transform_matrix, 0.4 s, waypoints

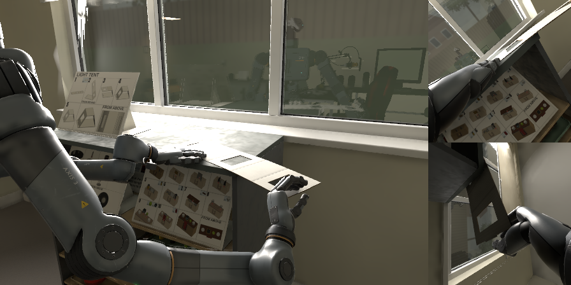R 667 -300 844, 98 13 12, -17 67 72, 13, tips 17 32 123, 25 62 124, 6 62 124, -14 61 121. L 499 55 801, 40 9 -91, -89 -19 -41, 28, tips 58 -103 74, 33 -143 96, 6 -153 101, -22 -144 97. Base. Camera 130 -829 1192, 46 84 -28, 87 -49 -2
right matrix: -0.015 -0.174 0.985 0.667 0.733 0.668 0.130 -0.300 -0.680 0.723 0.117 0.844; gripper: 0.013; thumb: 0.017 0.032 0.123; index: 0.025 0.062 0.124; middle: 0.006 0.062 0.124; ring: -0.014 0.061 0.121
left matrix: 0.211 -0.891 0.401 0.499 -0.977 -0.192 0.089 0.055 -0.002 -0.411 -0.912 0.801; gripper: 0.028; thumb: 0.058 -0.103 0.074; index: 0.033 -0.143 0.096; middle: 0.006 -0.153 0.101; ring: -0.022 -0.144 0.097
base: 0.000 0.000 0.000

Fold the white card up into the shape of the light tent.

right matrix: -0.036 -0.146 0.989 0.654 0.879 0.466 0.101 -0.296 -0.475 0.873 0.112 0.834; gripper: 0.018; thumb: 0.016 0.029 0.123; index: 0.025 0.064 0.125; middle: 0.006 0.064 0.124; ring: -0.014 0.065 0.121
left matrix: 0.208 -0.902 0.379 0.499 -0.978 -0.190 0.085 0.054 -0.005 -0.388 -0.922 0.796; gripper: 0.025; thumb: 0.058 -0.103 0.075; index: 0.033 -0.142 0.097; middle: 0.006 -0.148 0.106; ring: -0.022 -0.143 0.098
